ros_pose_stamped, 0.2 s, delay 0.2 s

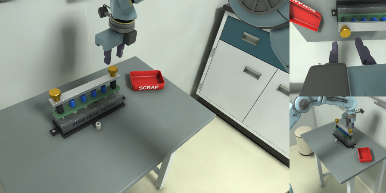R 727 29 193, 14 3 -99, -20 98 0, 40. Camera 297 335 527, 50 -52 -69, -65 -75 8
pose: {position: {x: 0.7268, y: 0.0288, z: 0.1930}, orientation: {x: -0.102, y: 0.992, z: 0.006, w: 0.070}}
gripper: {position: 0.0400}

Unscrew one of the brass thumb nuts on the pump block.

pose: {position: {x: 0.7287, y: 0.0349, z: 0.1808}, orientation: {x: -0.102, y: 0.995, z: 0.000, w: 0.002}}
